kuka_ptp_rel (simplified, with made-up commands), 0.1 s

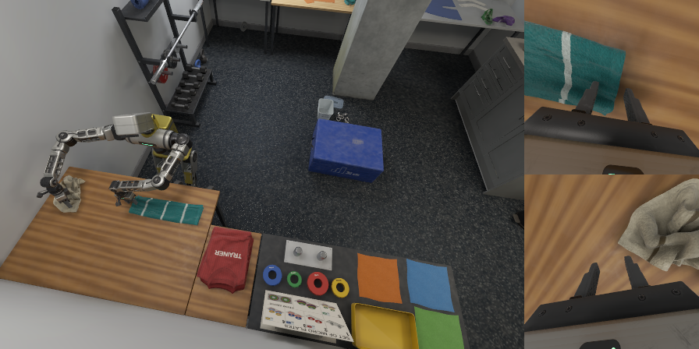R joints 110 65 -122 77 -80 64 -133, 525 -459 940, 26 1 -97, -59 -79 -16, 46. L joints 81 -8 -96 72 -104 86 -98, 421 -107 862, 10 6 -99, 0 -100 -6, 46. Torso joints 401. Base. Camera 859 855 2361, -48 -6 -87, -17 98 2

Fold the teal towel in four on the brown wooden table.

L: PTP_REL {A1 -0.34, A2 0.11, A3 -0.31, A4 0.03, A5 -0.24, A6 -0.35, A7 0.05}
